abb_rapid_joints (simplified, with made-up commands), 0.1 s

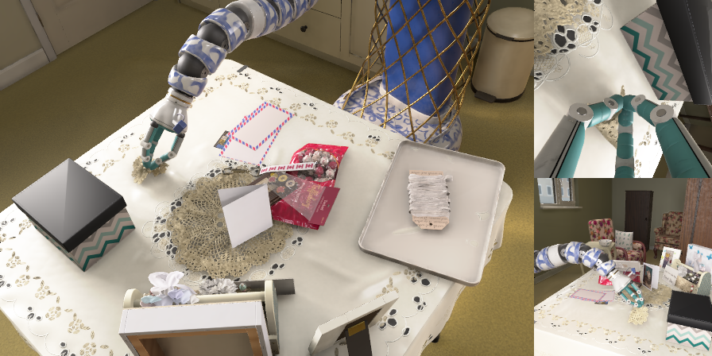R joints -27 29 2 6 -9 -21 72, 1092 184 64, 74 15 -66, 49 -79 37, 0, tips 0 -6 148, 4 3 148, -6 8 148. Torso joints 240. Camera 1304 1035 870, -35 -58 -74, -79 60 -9
MoveAbsJ [-27.4,29.4,2.4,5.6,-9.5,-20.8,72.1], v10, fine, tool0;
g_MoveTo 0.0;
Set_thumb [0.0,-6.5,147.6];
Set_index [4.5,3.3,147.7];
Set_middle [-6.4,7.7,147.7];
Set_torso [239.9];

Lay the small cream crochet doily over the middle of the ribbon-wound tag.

MoveAbsJ [-28.0,30.3,2.1,5.8,-10.2,-22.2,72.3], v300, fine, tool0;
g_MoveTo 18.7;
Set_thumb [0.0,13.0,135.8];
Set_index [-18.1,-10.7,129.9];
Set_middle [15.9,-8.6,131.0];
